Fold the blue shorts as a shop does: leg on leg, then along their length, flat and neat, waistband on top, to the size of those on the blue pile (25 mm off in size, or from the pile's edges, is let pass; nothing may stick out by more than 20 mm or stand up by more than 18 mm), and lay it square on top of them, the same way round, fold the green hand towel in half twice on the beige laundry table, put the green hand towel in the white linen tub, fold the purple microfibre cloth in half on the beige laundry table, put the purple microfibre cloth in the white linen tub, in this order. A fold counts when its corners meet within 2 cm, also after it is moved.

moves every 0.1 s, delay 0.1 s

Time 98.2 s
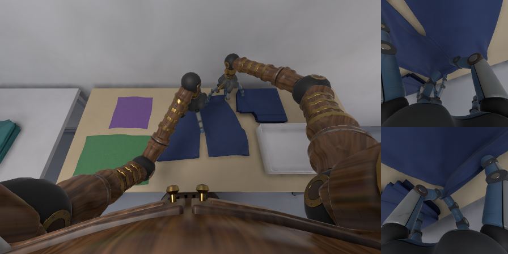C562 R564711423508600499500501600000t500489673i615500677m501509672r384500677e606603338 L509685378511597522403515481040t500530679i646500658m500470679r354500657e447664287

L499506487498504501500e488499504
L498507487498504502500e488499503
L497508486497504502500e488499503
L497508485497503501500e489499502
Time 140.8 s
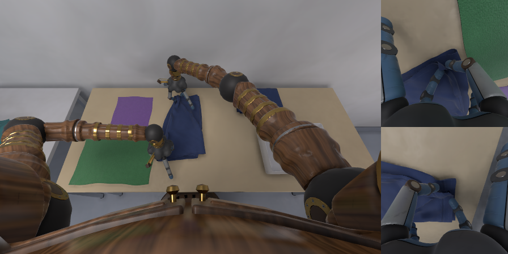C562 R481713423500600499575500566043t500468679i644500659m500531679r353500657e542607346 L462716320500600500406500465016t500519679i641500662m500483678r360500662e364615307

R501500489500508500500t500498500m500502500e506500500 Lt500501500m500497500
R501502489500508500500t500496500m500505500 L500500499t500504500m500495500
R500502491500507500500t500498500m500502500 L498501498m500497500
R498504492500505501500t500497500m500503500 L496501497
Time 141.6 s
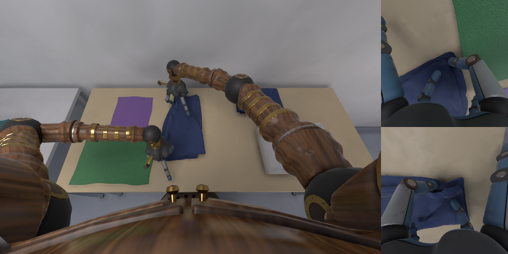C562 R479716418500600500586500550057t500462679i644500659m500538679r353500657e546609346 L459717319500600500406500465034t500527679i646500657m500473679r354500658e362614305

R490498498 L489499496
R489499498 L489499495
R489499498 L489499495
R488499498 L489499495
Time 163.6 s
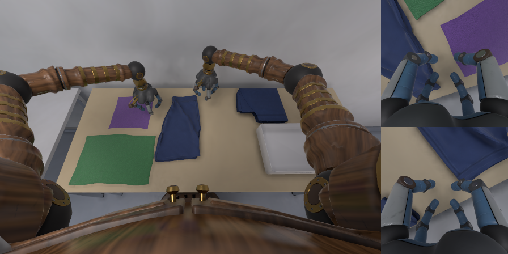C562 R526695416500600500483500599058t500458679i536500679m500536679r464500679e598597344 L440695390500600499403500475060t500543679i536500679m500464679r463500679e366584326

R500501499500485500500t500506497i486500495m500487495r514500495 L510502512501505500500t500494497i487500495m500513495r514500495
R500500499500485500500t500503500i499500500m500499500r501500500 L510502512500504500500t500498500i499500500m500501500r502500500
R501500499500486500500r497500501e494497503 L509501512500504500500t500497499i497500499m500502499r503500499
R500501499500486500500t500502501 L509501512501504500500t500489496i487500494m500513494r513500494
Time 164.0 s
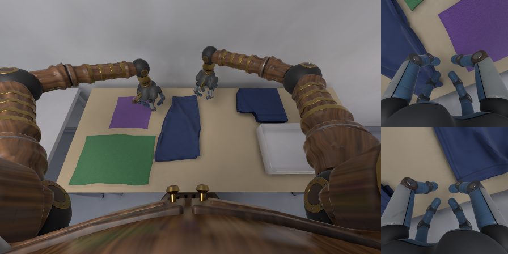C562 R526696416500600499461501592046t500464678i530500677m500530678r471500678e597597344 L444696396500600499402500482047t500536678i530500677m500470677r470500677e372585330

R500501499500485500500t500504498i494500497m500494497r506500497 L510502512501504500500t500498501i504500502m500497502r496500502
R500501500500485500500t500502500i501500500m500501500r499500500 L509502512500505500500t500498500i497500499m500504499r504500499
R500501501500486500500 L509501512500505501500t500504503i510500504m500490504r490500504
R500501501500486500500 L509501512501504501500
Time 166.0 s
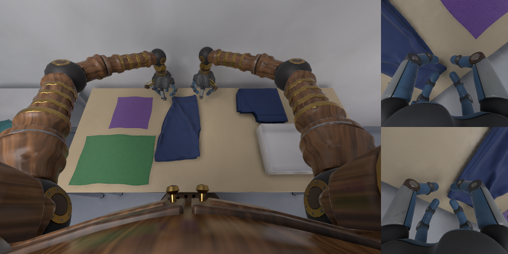C562 R523701421500600499402500521047t500466679i533500678m500533679r466500679e589595347 L461701420500600500401500511048t500534679i533500679m500467679r467500679e399591344

R499501500501494500500 L504500505500501500500
R499500499501497500500
R500499499500499500500
hold
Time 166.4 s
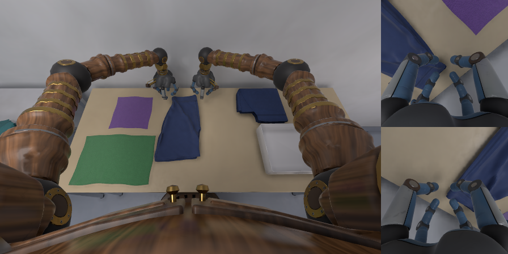C562 R523701422500600500401500514047t500466679i533500678m500533679r466500679e588595347 L462702422500600499401500513048t500534679i533500679m500467679r467500679e403591345

hold
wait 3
R499499498
hold
hold
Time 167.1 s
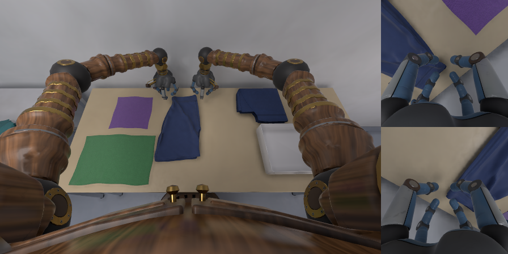C562 R522701422500600499401500514047t500466679i533500678m500533679r466500679e587595348 L462702422500600500401500513048t500534679i533500679m500467679r467500679e403591345

hold
R500499499500497500500t500494500i506500500m500507500r494500500 L501499499500502500500t500505500i506500500m500494500r494500500
R499499500500495500500t500491500i509500500m500510500r491500500 L501499499500504500500t500509500i510500500m500491500r491500500
R498499500500493501500 L501499499500505500500
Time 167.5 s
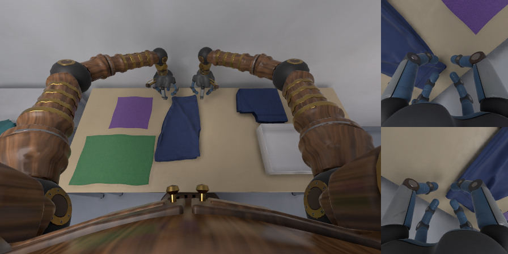C562 R522701422500600499401500511054t500463679i536500678m500536679r463500679e587595348 L463702422500600500401500515054t500537679i536500679m500464679r464500679e403591345

R498499500499491501500 L501499500499505500500
R498500500499489500500 L502500500499507499500
R497500501499487500500 L502501500499508499500e511502503
R496501501499486501500 L500502501499509500500
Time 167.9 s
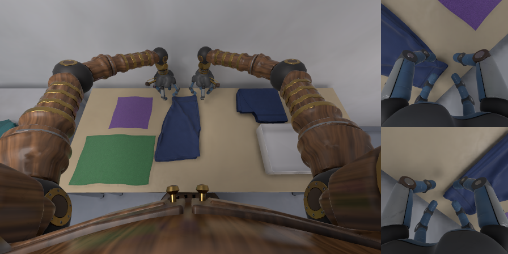C562 R521702423500600498400500496066t500457679i542500678m500543679r457500679e585596348 L463702422501600498403501524065t500543679i543500679m500458679r458500679e404592345

R495501501499485501500 L502502501499510500500
R495503501499484501500e483501503 L503504501499510500500
R495503502499483501500 L503504501499511500500
R495504503499482501500 L502505501498511499500
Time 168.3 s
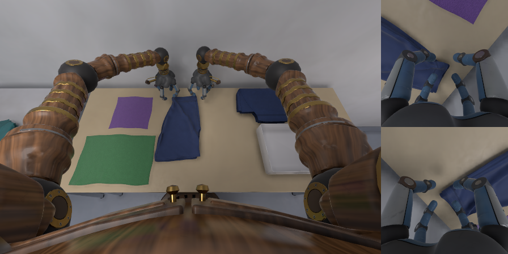C562 R519703424499600495404498472066t500457679i542500678m500543679r457500679e581596349 L464704423501600496408502539066t500543679i543500679m500458679r458500679e408593346

R495506503499482501500 L503507501498511499500
R495507503499483501500 L503508501499511500500
R495507502499483501500 L503508501499511500500
R495508502499484501500 L503508502499510500500
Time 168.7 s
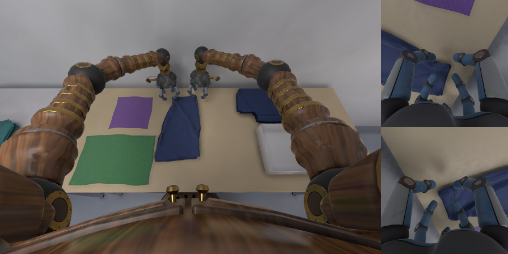C562 R517706426499600493415495447066t500457679i542500678m500543679r457500679e574598349 L465707424500600493416504554066t500543679i543500679m500458679r458500679e413596347

R495509502499484500500 L503510502499509500500
R496509502500485500500 L503511501499507499500
R496510501500488500500 L502513501499505500500
R497515502499492500500 L502515501
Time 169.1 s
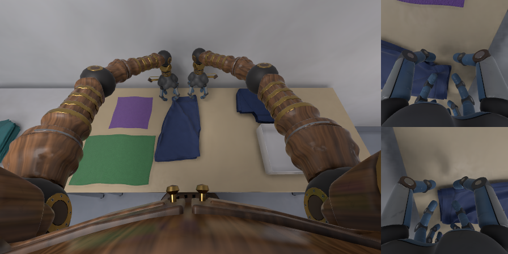C562 R515711427500600491430493428066t500457679i542500678m500543679r457500679e565601349 L467713425500600490423507564066t500543679i543500679m500458679r458500679e420599347

R497519501 L503517500500501500500
R498519499500500500500 L501515499
R500515498500500500500 L500510498500500500500
R500507497
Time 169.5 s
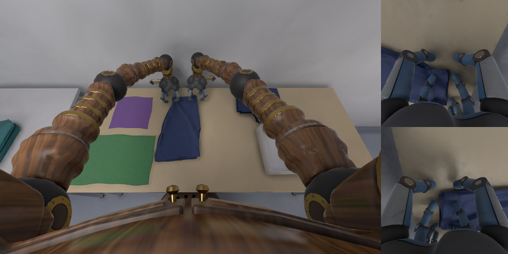C562 R513719429500599489434491425065t500458679i542500678m500543679r457500679e551605347 L467719426500599489425507565065t500542679i543500679m500458679r458499679e429604346

R500503495 L500503497
hold
Rt500497502 Lr499501500
Rt500499501i498500500m499497500r501499501 Lt500498500i498500500m500502500r501501500
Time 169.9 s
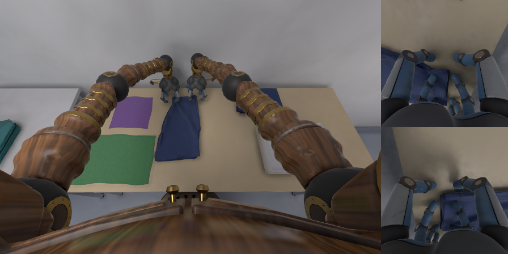C562 R513720431500599490434492425064t500460678i542500678m501543679r459501678e544607347 L467720427500600490425507565064t500542678i543500679m500458678r458499678e430605347

R500502493t500502500i493500498m499492498r506499499 L501502497t500496499i493500498m500506498r506501498
R499502492t500513495i478500491m499477491r521499492 L502502496t500486495i479500492m500521492r520501493
R499502491t500524489i465500482m499464482r535499482 L503502495t500477489i466500483m500534483r533500484
R499500491t500525488i466500481m500464480r534500480 L503500495t500478489i468500483m500533483r532500483
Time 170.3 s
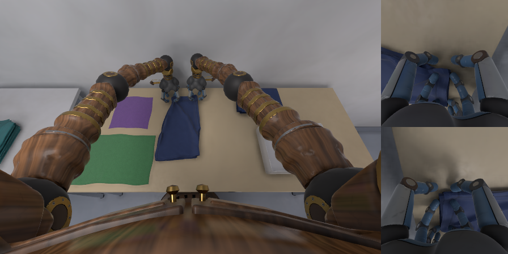C562 R513720429500599490434492425040t500469674i528500673m500529674r472500674e545606347 L468720426500599490425507565042t500531675i529500674m500470674r471500674e430605346

R500496493t500516492i478500488m500477487r522500487 L502497496t500486494i481500491m500521490r521500490
R501495494t500509497i486501494m500485493r515501493 L501496496t500494499i492499498m500512495r511498496
R500496494t500508498i487502494m500484492 L501497496t500517512i523498514m500479512r479497512e510498502
R499497494t500509496i485502492m500482490r517501491 L501498496t500514509i512498509m499490507r490497507
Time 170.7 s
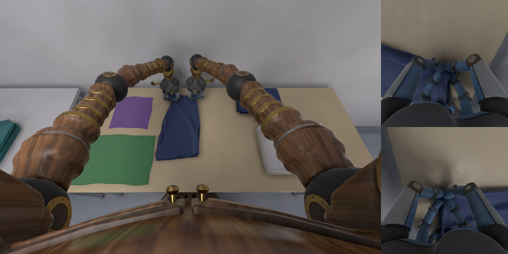C562 R512721428500599489434492425010t500484669i511498667m500514668r487499668e548607347 L469721425500599489425507565011t500515669i512502667m501485669r486503669e429605346

R499497494t500511494i484502490m500481488r519501489 L502498497t500499500i494499498m499508497r508498497
Rt500512494i483502489m500480487r520501488 L503499496t500486493i477500488m500522489r523499488
R499498495i483502489m500479487 L503499496t500481489i473500483m500526484r527500483
R499498494t500513493i482502489r521501487 L502498496t500485491i477499484m500524484r524498483
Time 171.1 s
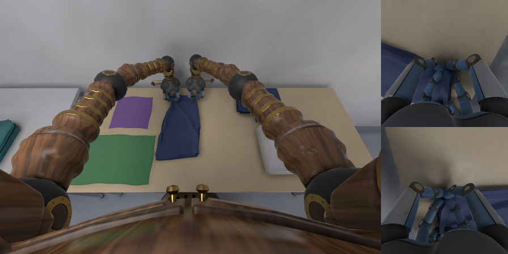C562 R511720427500599489434492425009t500485671i510497668m500514670r487499669e550607347 L470720425500599489425507565012t500517671i512501670m500486671r486502671e429604346

R499498494t500514492i481503488m500478486r522501486 L501498496t500487493
R499498495i480503487m500477485r523501485 L502499496i479499485r522496485
R498498495t500515491i480503486m500476484 L502499497i478499485m500524484
R498498494t500516490i479503485r524501483 L502499497t500488493
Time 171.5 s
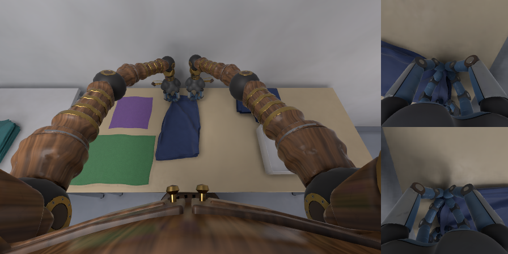C562 R510720426500599489434492425009t500485672i510497670m500513671r487499671e551607347 L470720424500599489425507565009t500514671i512500670m501486671r490504670e428604346

Rm500475483 L502498496i477500484m499525483r522496485
R499498495r525501483 L503499496t500487492
R499498495i478503484m500475482 L502499496i476499483m500526482
R499498495t500517489 L502499496t500486492r523495484
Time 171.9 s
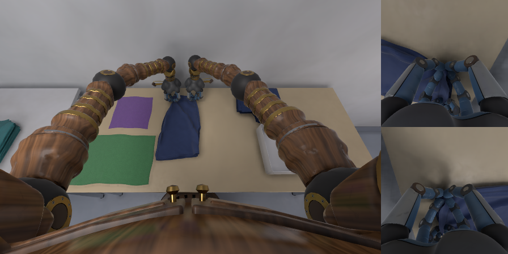C562 R509720425500599489434492425008t500485673i510497670m500513672r487499671e552607347 L471720423500599489425507565009t500515671i512501671m500486672r490505671e428603346

Lr523495483
Rm500474482r526501482 L501499498i475499482m500527481
Lt500485491r524495482
hold
Ri477503483m500474481 Lt500485490i474500481
Lm500528480
Lr525496482
hold
Rt500518488 Lt500484490
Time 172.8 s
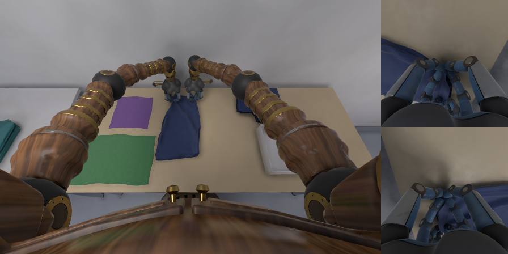C562 R509720425500599489434492425008t500485673i509497671m500513672r487499672e553607347 L471720423500599489425507565009t500514673i511500672m501486673r490504672e428603346

hold
Lr525495481
Lm499529480
Li473500480
Re488498500
R501498496 Lm500529479r526495480
Lt500483489
hold
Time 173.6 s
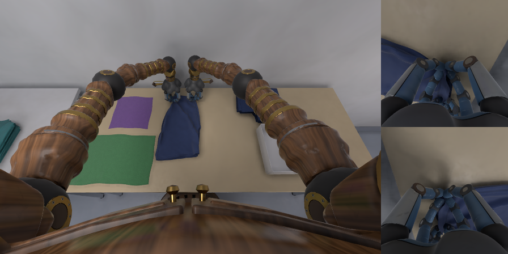C562 R509720424500599489434492425008t500485673i509497671m500513672r487499672e554605348 L472720423500599489425507565008t500515673i511501672m500486673r490505672e428603346

Rm500473481
hold
R500497497 L500497498
R500493497r527501481 L500494497
R500489498501500500500 L500490498501500500500
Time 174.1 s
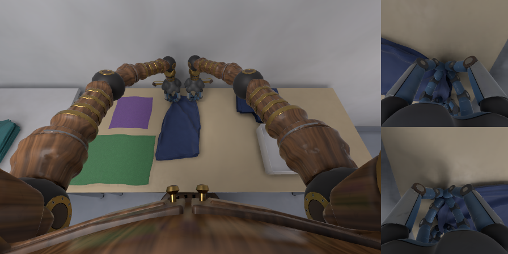C562 R509719424500599489434492425008t500485673i509496671m500513672r487499672e554605348 L472719423500599489425507565008t500514673i511501673m500486673r490505672e427603346

R501487498 L500487498
R502485497501500500500 L500485498502500500500
R501484496501500500500 L500484497
R501483496501500500500 L501483496501500500500
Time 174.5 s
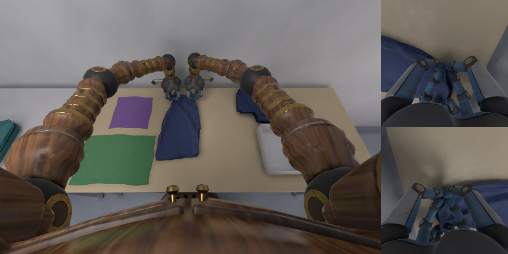C562 R509714424500600491434493425008t500485674i509496671m500513673r487499672e560603349 L472714422500600492425506566008t500514673i511501673m500486673r490505672e422600347

R501483496501500501500 L500483496501500500500
R501484496502500501500 L500484496501500500500
R501485495 L500486495501500500500e496492502
R501487495501500500500 L501487495501500500500
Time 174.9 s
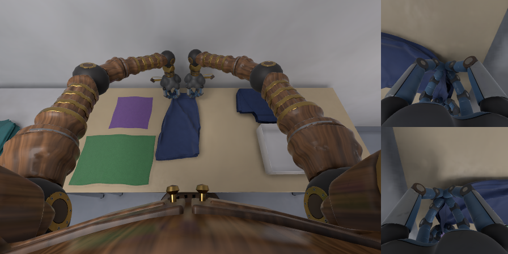C562 R509707423500600493434495425008t500485674i509496671m500513673r487499672e568599350 L471708421500600493425504566008t500514673i511501673m500486673r490505672e416596347

R501489496 L500489496501500500500
R500493496e497495502 L500493496
Re494497501 L500496498
R500498499
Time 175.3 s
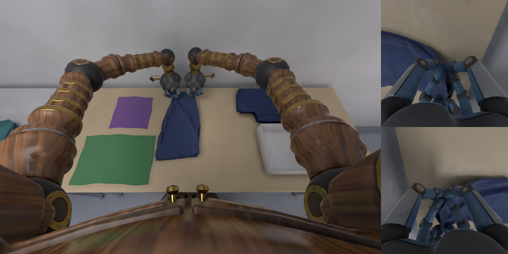C562 R509704422500600494434496425008t500485674i509496671m500513673r487499672e572596350 L472704420500600494425503566008t500514673i511501673m500486673r490505672e412593347

hold
hold
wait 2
R500499500 L500498498
hold
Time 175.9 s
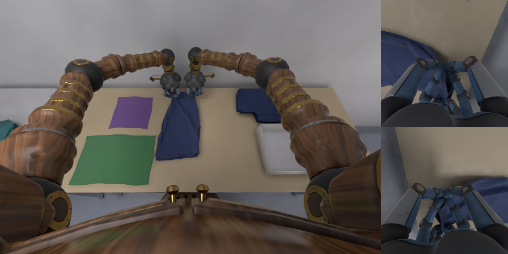C562 R509704422500600494434495425008t500485674i509496671m500513673r487499672e572596350 L472704420500600494425504566008t500514673i511501673m500486673r490505672e412593347

L500498499
hold
hold
hold
R501492496501500500500 L500492496
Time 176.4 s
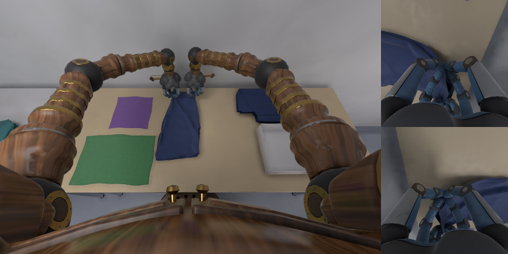C562 R509704422500600494434495425008t500485674i509496671m500513673r487499672e572596350 L471704420500600494425504566008t500514673i511501673m500486673r490505672e412593347

R501485493 L501485493501499500500
R502481491 L501481490
R501480489 L501481489
R501479488500500500500 L501480488e492488500
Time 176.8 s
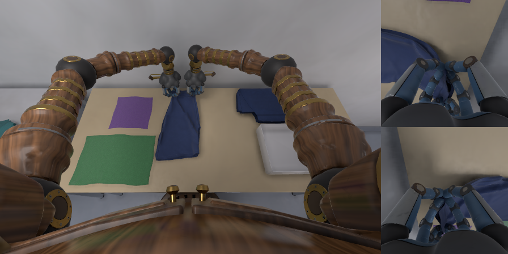C562 R509698420500600495434496425008t500485674i509496671m500513673r487499672e577593351 L472698417500600495424503565008t500514673i511501673m500486673r490505672e408590347

R501479488 L501479488500500500500
R502479486500500500500e512489500 L502479486
R502478484500500500500e511488501 L502478485500500500500
R503477484e513489499 L502478483
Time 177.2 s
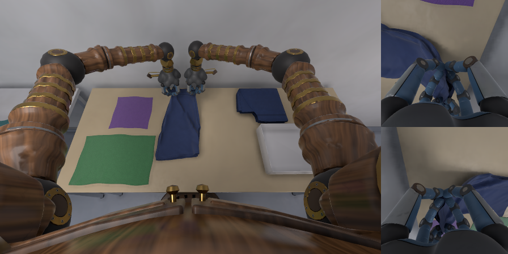C562 R510689414500600496434497425008t500485674i509496671m500513673r487499672e584588350 L472689412500600496424502565008t500514673i511501673m500486673r490505672e401584346

R502478482500500500500e512490499 L501477482501500500500
R502478481 L502478480
R502477478500500500500 L502477478
R503477476501500500500 L503477475500500500500
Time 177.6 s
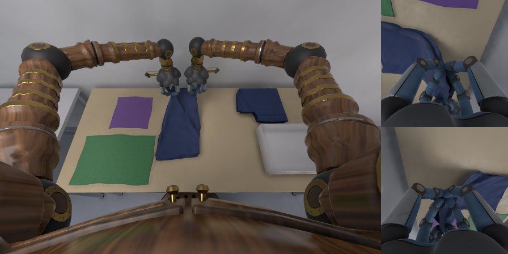C562 R510679407500600497434498425008t500485674i509496671m500513673r487499672e592583350 L473679404500600498424501565008t500514673i511501673m500486673r490505672e395577345

R503477474 L503478474501500500500e488487496
R502479472500500500500e514488497 L503479472e489486496
R503480471500500500500e513488497 L503481471500500500500e489490495
R503483470500500500500e513491496 L503483470e490492495
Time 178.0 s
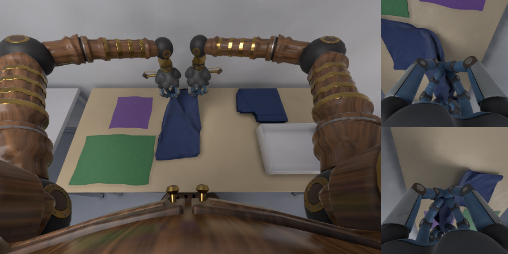C562 R511670395500600499434499425008t500485674i509496671m500513673r487499672e600577348 L474670393500600500424500565008t500514673i511501673m500486673r490505672e388571343

R504486469500500500500 L503487468500500500500e490493495
R504488467 L504488467e492493496
R503489465 L504489465e493496496
R503489464 L504489463e493495496
